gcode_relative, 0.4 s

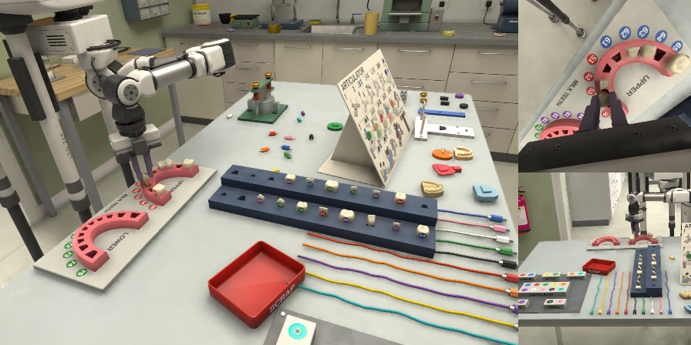R 446 -293 74, 1 0 -100, 78 63 1, 18. Base. Camera 854 -1025 531, -12 85 -52, 99 12 -5

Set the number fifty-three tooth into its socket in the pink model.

G91 G1 X0.2 Y0.3 Z-18.5 A0.0 B0.0 C0.0 S0.0
